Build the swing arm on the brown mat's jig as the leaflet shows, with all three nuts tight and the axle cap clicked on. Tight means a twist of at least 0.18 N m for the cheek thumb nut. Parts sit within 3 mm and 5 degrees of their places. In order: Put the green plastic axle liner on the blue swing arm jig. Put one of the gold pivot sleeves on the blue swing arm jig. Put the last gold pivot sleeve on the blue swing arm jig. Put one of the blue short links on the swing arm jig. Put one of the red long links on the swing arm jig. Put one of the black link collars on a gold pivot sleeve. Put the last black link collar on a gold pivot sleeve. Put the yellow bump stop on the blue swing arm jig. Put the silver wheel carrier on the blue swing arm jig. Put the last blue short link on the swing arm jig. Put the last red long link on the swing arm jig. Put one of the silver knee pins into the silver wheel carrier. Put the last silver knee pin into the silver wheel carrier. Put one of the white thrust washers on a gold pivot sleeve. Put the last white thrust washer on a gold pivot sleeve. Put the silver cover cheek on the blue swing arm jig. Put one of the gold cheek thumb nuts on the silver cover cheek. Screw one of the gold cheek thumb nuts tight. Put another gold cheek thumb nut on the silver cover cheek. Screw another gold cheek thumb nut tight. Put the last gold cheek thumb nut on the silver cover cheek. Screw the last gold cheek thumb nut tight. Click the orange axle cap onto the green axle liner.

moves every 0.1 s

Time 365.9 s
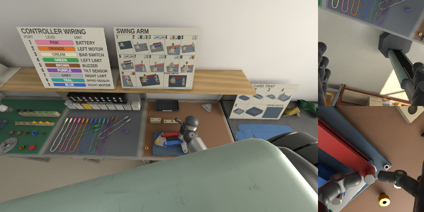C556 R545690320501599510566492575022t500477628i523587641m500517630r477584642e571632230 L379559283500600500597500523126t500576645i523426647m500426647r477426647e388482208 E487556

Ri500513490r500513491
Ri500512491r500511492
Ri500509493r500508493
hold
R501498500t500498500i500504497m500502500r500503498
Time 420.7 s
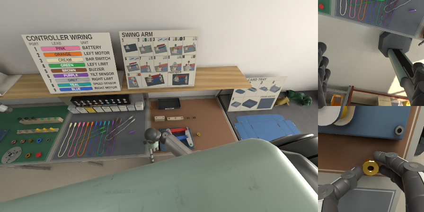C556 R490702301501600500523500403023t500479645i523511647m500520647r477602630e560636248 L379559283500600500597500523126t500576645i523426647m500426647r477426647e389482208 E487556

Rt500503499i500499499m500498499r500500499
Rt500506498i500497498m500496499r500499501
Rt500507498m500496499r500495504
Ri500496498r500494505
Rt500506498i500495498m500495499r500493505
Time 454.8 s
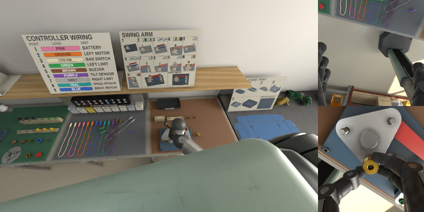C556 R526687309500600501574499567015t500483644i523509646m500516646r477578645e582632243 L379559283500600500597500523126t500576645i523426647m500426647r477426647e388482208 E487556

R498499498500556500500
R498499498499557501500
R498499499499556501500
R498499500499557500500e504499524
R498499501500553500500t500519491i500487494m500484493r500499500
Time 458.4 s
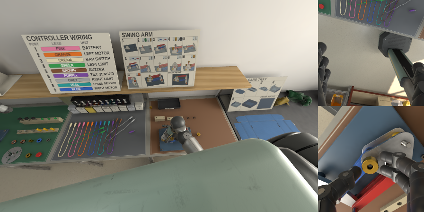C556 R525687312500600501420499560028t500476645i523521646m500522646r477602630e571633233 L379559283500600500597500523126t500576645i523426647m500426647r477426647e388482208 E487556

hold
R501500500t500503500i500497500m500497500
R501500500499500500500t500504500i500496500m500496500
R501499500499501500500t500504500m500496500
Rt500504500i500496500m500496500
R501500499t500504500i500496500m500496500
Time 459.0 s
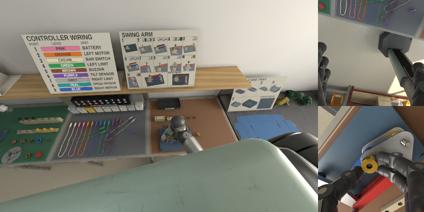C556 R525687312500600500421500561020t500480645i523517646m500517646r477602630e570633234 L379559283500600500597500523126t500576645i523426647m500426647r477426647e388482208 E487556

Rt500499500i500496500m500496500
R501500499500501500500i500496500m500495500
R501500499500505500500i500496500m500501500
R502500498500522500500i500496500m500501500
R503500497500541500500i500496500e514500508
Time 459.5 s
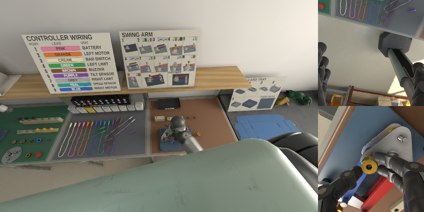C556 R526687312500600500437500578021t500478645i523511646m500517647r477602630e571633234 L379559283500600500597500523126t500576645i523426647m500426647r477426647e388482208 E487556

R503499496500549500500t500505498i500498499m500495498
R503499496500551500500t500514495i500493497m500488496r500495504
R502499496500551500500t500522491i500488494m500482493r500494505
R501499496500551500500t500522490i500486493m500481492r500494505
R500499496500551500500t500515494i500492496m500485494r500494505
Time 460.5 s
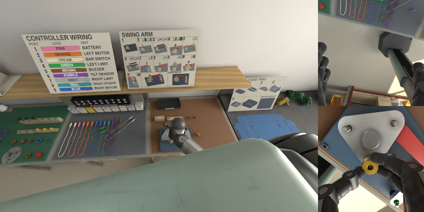C556 R526687309500600500560499580015t500482644i523508645m500515647r477586641e581632242 L379559283500600500597500523126t500576645i523426647m500426647r477426647e388482208 E487556

Rm500480492r500494503
R501499499500503500500
R500499499500517500500
R499499498500533500500r500497501
R499499498500540500500
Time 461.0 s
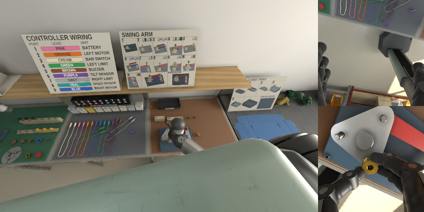C556 R525687309501600500582499557015t500482644i523508645m500516647r477579644e582632245 L379559283500600500597500523126t500576645i523426647m500426647r477426647e388482208 E487556

R499499498500538500500
R500499499500524500500
hold
hold
Ri500491496m500478490r500499501
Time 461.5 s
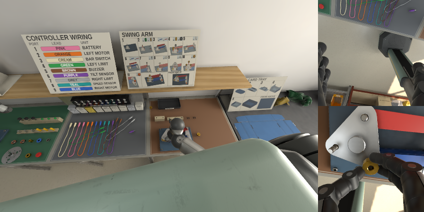C556 R525687309501600500595499532016t500482644i523507645m500516647r477579645e583632248 L379559283500600500597500523126t500576645i523426647m500426647r477426647e389482208 E487556

R501499499500504501500
R500499499500522500500
R499499498500537500500
R500499498500528500500i500494497
R501499498500511500500i500498498m500475489
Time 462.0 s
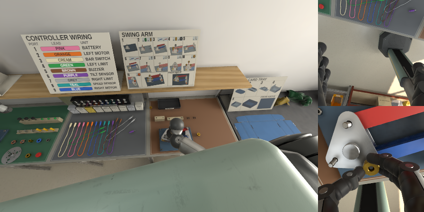C556 R524687309501600500600499494018t500482644i523502643m500518647r477578645e584632251 L379559283500600500597500523126t500576645i523426647m500426647r477426647e389482207 E487556

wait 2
Rt500515494i500500499m500481492
Rt500505498i500499500m500493498
Rt500499500i500501500m500500501
R502499497m500501500
Ri500502500
Rt500500499m500500499
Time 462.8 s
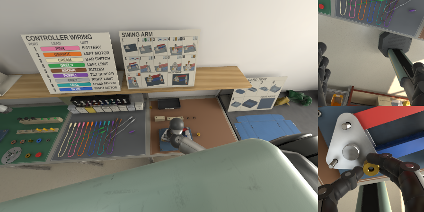C556 R524687309501600500600499493023t500480644i523503643m500520648r477578646e584632251 L379559283500600500597500523126t500576645i523426647m500426647r477426647e389482207 E487556

Rt500498499i500505500m500502499
Rt500493500i500514501m500506499r500508496
Rt500491501i500522503m500505500r500514492
Rt500494501i500525503m500502500r500517489
Rt500498501i500515502r500516489
Rt500501501i500503501r500512491
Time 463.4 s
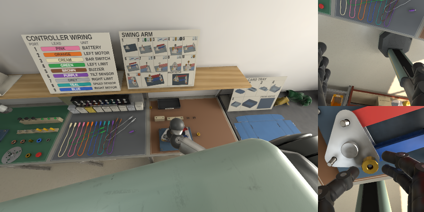C556 R524687309501600500600499493034t500472645i523527646m500524647r477595635e584632251 L379559283500600500597500523126t500576645i523426647m500426647r477426647e388482208 E487556

Rt500502501i500497501
Rt500502500
Rr500502498
Rt500502500m500497500
Rt500502499i500498499m500498499
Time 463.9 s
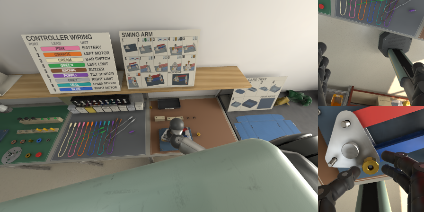C556 R524687309501600500600499493031t500474645i523524647m500524647r477602630e584632251 L379559283500600500597500523126t500576645i523426647m500426647r477426647e388482208 E487556

R501499499500496500500t500506499i500495499m500495499r500498502
R503498500500479501500t500501500i500499500m500498500r500501500
R504498501500461501500t500505499i500497499m500496499r500498502
R504499500501453501500t500499500i500501500m500501500r500501499
R504499501501451501500
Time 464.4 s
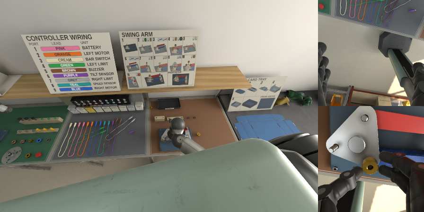C556 R525686309500600500591500541023t500478644i523521646m500519646r477600631e582632246 L379559283500600500597500523126t500576645i523426647m500426647r477426647e388482208 E487556

R504499501500450500500t500498501i500501501
R503500502500450500500
R503500503501451501500
R502500502501451501500
R501500502501451500500
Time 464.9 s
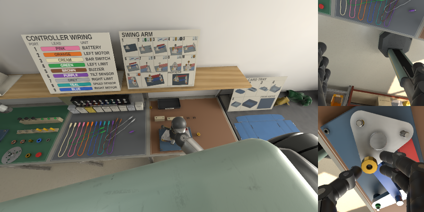C556 R526686310499600500521500598027t500476645i523522647m500521646r477601631e577633238 L379559283500600500597500523126t500576645i523426647m500426647r477426647e388482208 E487556

R501501502500454500500
R501501501500472500500
hold
R501500499500499500500
hold
Rt500503500i500498500m500499501r500502498
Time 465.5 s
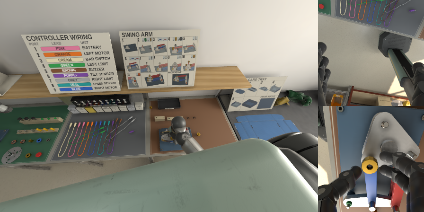C556 R526687311500600500477500597027t500476645i523522647m500521646r477601631e575633236 L379559283500600500597500523126t500576645i523426647m500426647r477426647e388482208 E487556

Rt500506500i500495500m500496501
R501501500m500495500
R501501500500501499500t500506500i500495500m500494500
R501500500t500500499i500495500m500494500
R501499500500501500500i500495500m500499499
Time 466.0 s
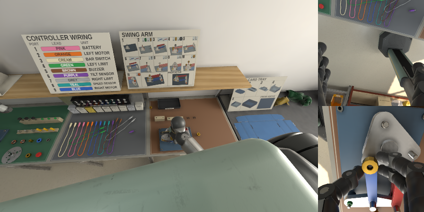C556 R526687311501600500478500598019t500480646i523516647m500517647r477600631e575633237 L379559283500600500597500523126t500576645i523426647m500426647r477426647e388482208 E487556

Rt500500499i500495500m500500499
R501500499i500495500
R501500499500501500500t500501500i500495500
Ri500499500m500499500
R502499499500504500500t500510497i500494497m500492498r500501499
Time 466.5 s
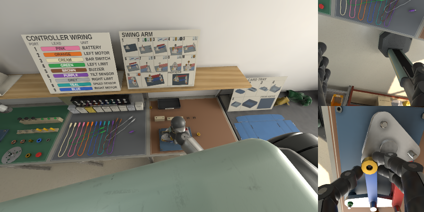C556 R526687311501600500479500598021t500479645i523511647m500517647r477600631e575633237 L379559283500600500597500523126t500576645i523426647m500426647r477426647e388482208 E487556

R502499498500523500500t500518493i500487494m500486495r500498502e506499506
R501500496500540500500t500523489i500483491m500482492r500495504
R501499497500530500500i500484492r500493505
Rt500519492i500488494m500485494r500493505
Rt500520491i500486494m500483493r500493505
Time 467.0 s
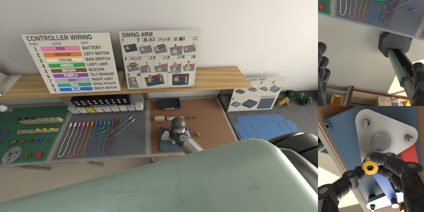C556 R526687310500600500520500598016t500482644i523508645m500516646r477593637e578633239 L379559283500600500597500523126t500576645i523426647m500426647r477426647e388482208 E487556

Rr500493504
R501499500500503500500i500487494r500494504
R501499499500515500500r500496502
R501499498501525500500r500496502
R502499499500518500500m500481492
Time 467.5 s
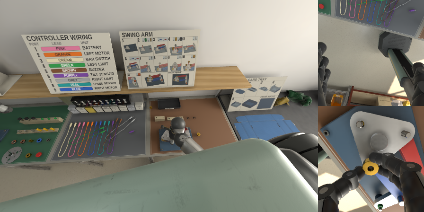C556 R526687310501600500538500593017t500482644i523506645m500517646r477584642e579632240 L379559283500600500597500523126t500576645i523426647m500426647r477426647e389482208 E487556

R503499499500507500500i500491495m500480492r500496502
hold
hold
R503499499500514500500i500492496m500479491r500498501
R502499498500526500500
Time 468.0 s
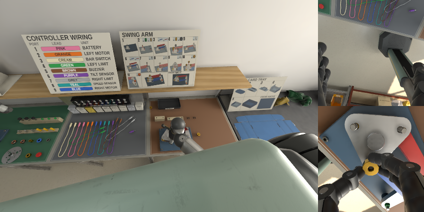C556 R526687310501600500550500587017t500482644i523504645m500517647r477581644e580632241 L379559283500600500597500523126t500576645i523426647m500426647r477426647e389482208 E487556

R502499498500520500500
Ri500495497r500499500
hold
Rt500521490i500497498m500478490r500498500
R504499499500503501500
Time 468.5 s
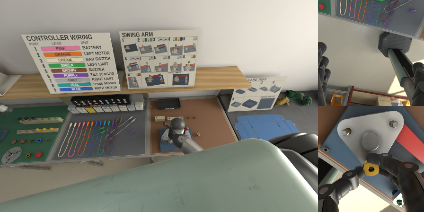C556 R525687309501600500564500577018t500482644i523502644m500518647r477578645e581632243 L379559283500600500597500523126t500576645i523426647m500426647r477426647e389482208 E487556

R503499499500514501500
R503499498500524500500
R503499498500518500500
Rt500520491i500499499m500477490
R504498499500502500500
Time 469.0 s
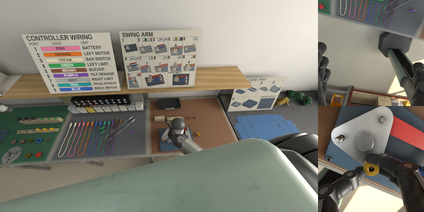C556 R525687309500600500580500560017t500483644i523501643m500518647r477577645e581632244 L379559283500600500597500523126t500576645i523426647m500426647r477426647e389482207 E487556

hold
hold
R503499498500514500500i500501500
R502499498500526500500
R503499498500519500500
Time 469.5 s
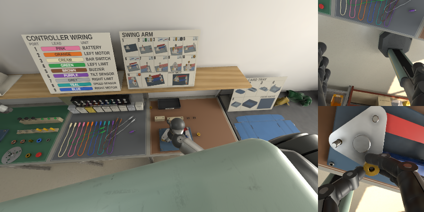C556 R525687309500600500590500544018t500483644i523500643m500518647r477577645e582632245 L379559283500600500597500523126t500576645i523426647m500426647r477426647e389482208 E487556

R503499498500508500500i500504502m500475489
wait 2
Rt500515493i500503501m500481492
Rt500505498i500501500m500493498
Rt500499500m500500501
Rm500501500
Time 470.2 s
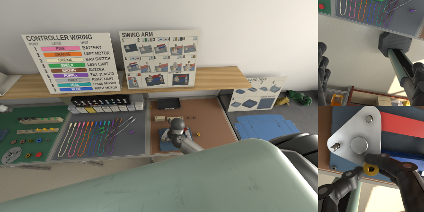C556 R525687309500600500592500538021t500480644i523499642m500520647r477577645e582632246 L379559283500600500597500523126t500576645i523426647m500426647r477426647e389482207 E487556

Ri500502501
Rt500500499i500504501m500501499
Rt500498500i500508502m500503500r500503499
Rt500493500i500518503m500506500r500510495
Rt500492501i500525505m500504500r500514493
Rt500494501i500531506r500514492
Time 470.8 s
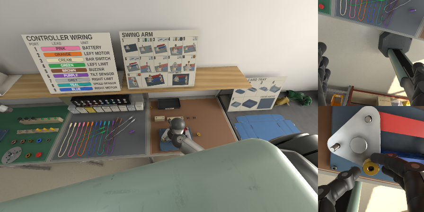C556 R525687309500600500593500538033t500474645i523514644m500525647r477588640e582632246 L379559283500600500597500523126t500576645i523426647m500426647r477426647e389482208 E487556

Rt500498501i500529504m500499500r500512492
Rt500501500i500508501r500511492
Rt500502500i500497500r500508493
Rt500502500i500492500r500505496
hold
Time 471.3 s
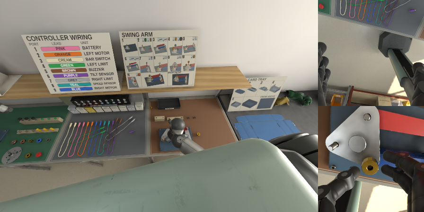C556 R525687309500600500593500538032t500474645i523525647m500524647r477602630e582632246 L379559283500600500597500523126t500576645i523426647m500426647r477426647e388482208 E487556

Rr500502499
hold
R502498499t500499500i500501500m500502500
R502492499r500501499e507498509
R504485498500497500500e513496511
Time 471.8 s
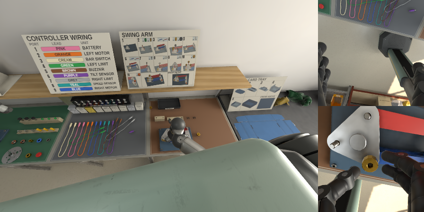C556 R525685309500600500592500538033t500474645i523525647m500525647r477601631e584632248 L379559283500600500597500523126t500576645i523426647m500426647r477426647e388482208 E487556

R518480492501483500500e522492496
R533478487501467500500e527489478
R543481496501456500500e519491474
R545486512501451498500e503496477
R544495524501449497500e476505473
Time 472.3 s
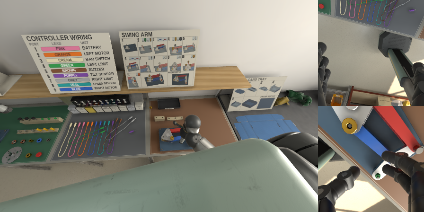C556 R544675310501600503545497589034t500474645i523525647m500525647r477601631e592628239 L379558283500600500597500523126t500576645i523426647m500426647r477426647e388482208 E487556

R545504530500448497500e451512470
R545518524499449498500e432513473
R545529516498450499500e429509485
R545536512499450500500e442506501
R545537511499451500500e460505515
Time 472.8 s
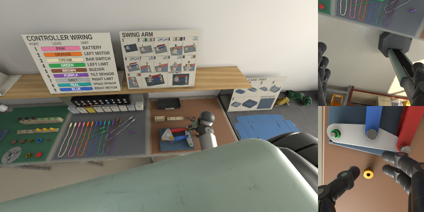C556 R569688321500600501453499588034t500474645i523525647m500525647r477601631e560633230 L379559283500600500597500523126t500576645i523426647m500426647r477426647e389482208 E487556

R539533510499457500500e477505521
R531527509500464501500e489504520
R519516506501478501500e497502513
R508505502501492500500e500500505
R501500500500498499500e502500500
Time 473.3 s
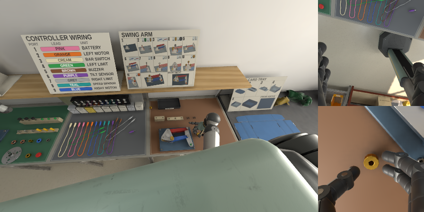C556 R580698324499600500420499560034t500474645i523525647m500525647r477601631e552635237 L379559283500600500597500523126t500576645i523426647m500426647r477426647e388482207 E487556

hold
hold
R501504500
R501509501
R500509501
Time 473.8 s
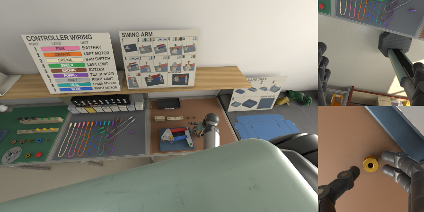C556 R580700324500600500420500560034t500474645i523525647m500525647r477601631e553635238 L379559283500600500597500523126t500576645i523426647m500426647r477426647e388482208 E487556

R499506500
R500504499
hold
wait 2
Rt500502500i500498500m500498500
Rt500506500i500495500m500494500
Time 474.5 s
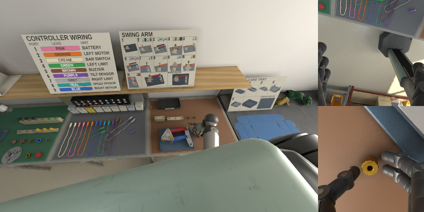C556 R579702325500600500420500560032t500474645i523524647m500525647r477601631e553635238 L379559283500600500597500523126t500576645i523426647m500426647r477426647e388482208 E487556

Ri500495500
Rt500506500i500495500m500494500
Rt500506500i500495500m500494500
Rt500506500i500495500m500494500
Rt500501500i500495500m500499500
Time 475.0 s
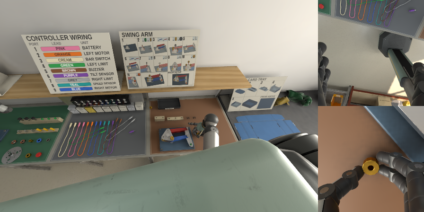C556 R579702325500600500420500560019t500481646i523517647m500518648r477601631e553635238 L379559283500600500597500523126t500576645i523426647m500426647r477426647e388482208 E487556

Ri500495500
Ri500495500m500499499
Rt500500499i500495500
Rt500503499i500499499m500497499
Rt500508497i500497498m500494498r500500499
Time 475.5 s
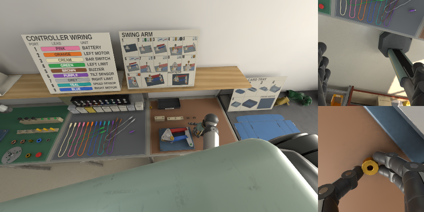C556 R579702325500600500420500560020t500480645i523512647m500518647r477601631e553635238 L379559283500600500597500523126t500576645i523426647m500426647r477426647e388482208 E487556

Rt500513496i500493497m500491497r500497503
Rt500515494i500491496m500489496r500494505
Rt500513495i500491496m500488496r500493505
Rr500493505
Rr500493505
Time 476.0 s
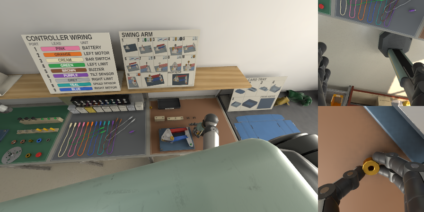C556 R579702324500600500420500560017t500483645i523512646m500517647r477592638e553635238 L379559283500600500597500523126t500576645i523426647m500426647r477426647e388482208 E487556

Rr500493504
hold
R501498500r500496502
R500493500r500495503
R498487500501498500500r500494503
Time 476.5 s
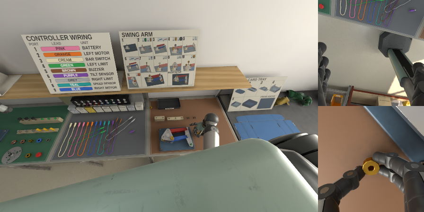C556 R579700325500600500420500559017t500483645i523512646m500517647r477583643e553635238 L379559283500600500597500523126t500576645i523426647m500426647r477426647e388482208 E487556

R488478505501486500500
R476470511500472500500
R469463515500463499500r500497501
R465460515500458499500
R465460511501456500500
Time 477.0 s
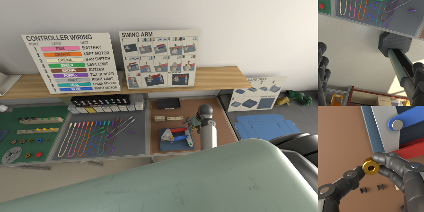C556 R564682331501600501400501503017t500483645i523512646m500517647r477578645e552635241 L379559283500600500597500523126t500576645i523426647m500426647r477426647e388482208 E487556

R465462504503454500500
R464470495503453499500e487498495
R461480488502453499500e496498488
R457494484500453499500e504499486
R451507481498451499500e504499489
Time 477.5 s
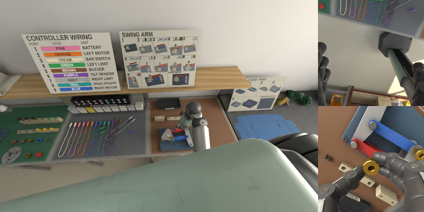C556 R542671327501600505436504424017t500483645i523512646m500517647r477577645e548634237 L379559283500600500597500523126t500576645i523426647m500426647r477426647e389482208 E487556

R449513480496451499500e498498493
R448514481496452500500
R448513481496453501500
R449513480496454501500e498501503
R458510483497461501500e500501504
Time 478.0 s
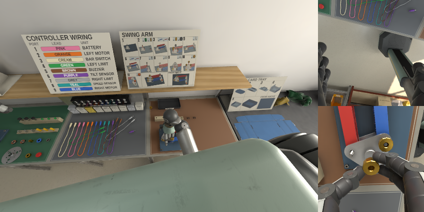C556 R514679315501600498519498402017t500483645i523512646m500517647r477577645e548634236 L379559283500600500597500523126t500576645i523426647m500426647r477426647e389482208 E487556

R470508487498470502500
R484504493499484502500
R495501497
hold
hold
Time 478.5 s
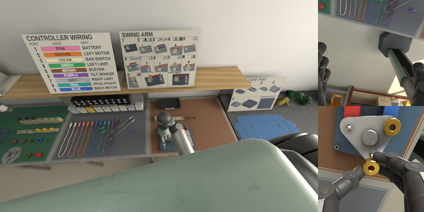C556 R507681313500600497539497408017t500483645i523512646m500517647r477577645e546634237 L379559283500600500597500523126t500576645i523426647m500426647r477426647e389482208 E487556

R502502499
R501505498499500500500
R501508498
R501508499
R501508499
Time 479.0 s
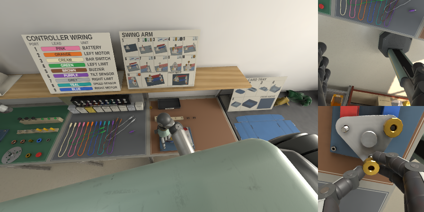C556 R507685313501600496539496408017t500483645i523512646m500517647r477577645e548634237 L379559283500600500597500523126t500576645i523426647m500426647r477426647e389482208 E487556

R501508499
R501505499
hold
R501500500
hold
R501500500501504501500t500514494i500490496m500485494r500501499
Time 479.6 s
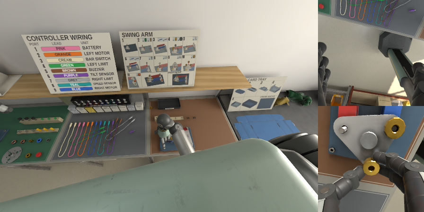C556 R507686313501600496539496408017t500483645i523512646m500517647r477577645e549634238 L379559283500600500597500523126t500576645i523426647m500426647r477426647e389482208 E487556

R501500501503523500500t500522490i500483493m500478491r500502499
R501500503504544500500t500525488i500481492m500476490
R502500504503554500500r500501500
R502500504501556500500m500476489r500499501
R503500503500557500500
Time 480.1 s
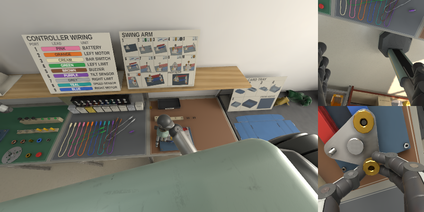C556 R507686314500600500465500406015t500484644i523511646m500517647r477579645e557635240 L379559283500600500597500523126t500576645i523426647m500426647r477426647e388482208 E487556

R504500503500557500500
R505500502500557500500
R505500501500557500500
R506500500500556500500
R506500499500556500500
